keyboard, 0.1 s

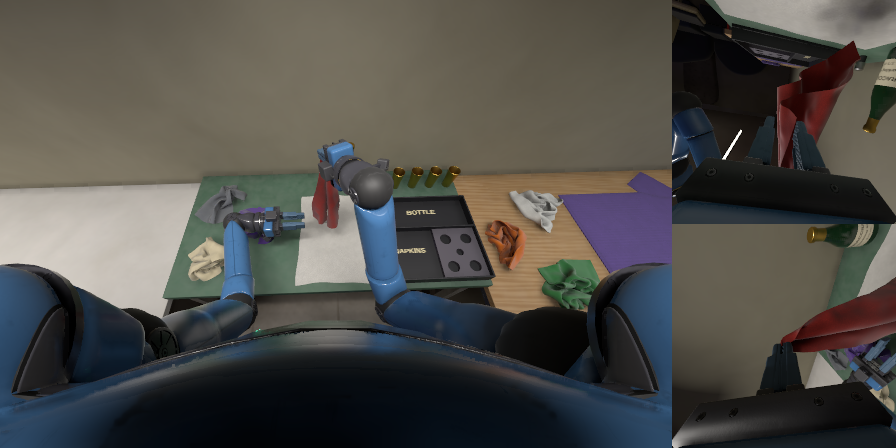R -29 401 435, -41 40 82, 18 92 -35, 2. L -122 675 402, 99 6 9, -9 0 100, 28. Base. Head 0 60. Camera 915, 0 87 50, 100 0 0

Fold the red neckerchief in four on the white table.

R> x2 L> d5 f1 w1 e1 x3
